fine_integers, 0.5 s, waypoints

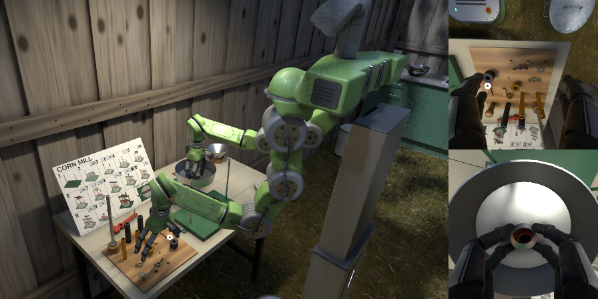R 582 23 150, 1 -1 -100, -25 97 -1, 27, tips 19 -21 145, 18 22 145, -18 22 146, -18 -21 145. L 380 409 128, 14 0 -99, 0 100 0, 126, tips 18 74 147, 18 -74 147, -18 -74 147, -18 74 147. Base. Camera -283 918 932, 55 -70 -46, -76 -65 7
58152,2318,15044,-4002,31115,-102,2676,1901,-2089,14529,1842,2186,14539,-1842,2183,14551,-1842,-2122,14547,37980,40853,12835,60,30012,12,12610,1842,7401,14657,1842,-7409,14653,-1842,-7407,14654,-1842,7408,14654,0,0,0

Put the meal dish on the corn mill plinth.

47152,4779,8699,-4008,31166,42,1220,1850,272,13417,1842,-1351,12702,-1842,-1432,12712,-1842,1377,12747,37946,40809,12872,63,30005,28,12610,1842,7402,14656,1842,-7410,14652,-1842,-7410,14652,-1842,7410,14652,11,8,1
